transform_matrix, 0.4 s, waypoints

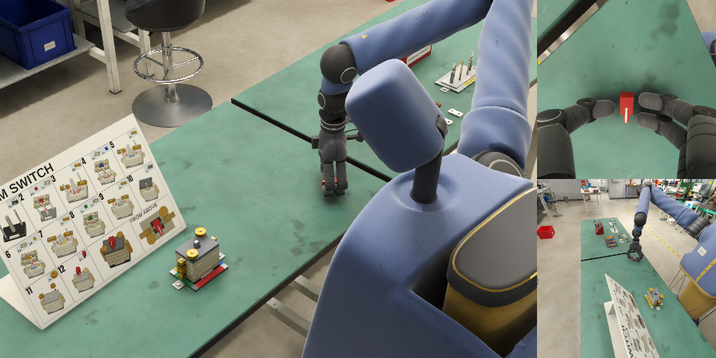R 540 -333 9, 0 0 -100, -82 58 0, 29, tips 0 -26 158, 15 25 160, -15 25 160. Base. Camera -477 835 1236, 57 -54 -62, -69 -73 0
matrix: -0.578 -0.816 0.001 0.540 -0.816 0.578 -0.003 -0.333 0.002 -0.002 -1.000 0.009; gripper: 0.029; thumb: 0.000 -0.026 0.158; index: 0.015 0.025 0.160; middle: -0.015 0.025 0.160
base: 0.000 0.000 0.000

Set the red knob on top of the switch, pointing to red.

matrix: -0.578 -0.816 0.001 0.539 -0.816 0.578 -0.003 -0.332 0.002 -0.002 -1.000 0.010; gripper: 0.020; thumb: 0.000 -0.023 0.158; index: 0.015 0.020 0.160; middle: -0.015 0.020 0.160
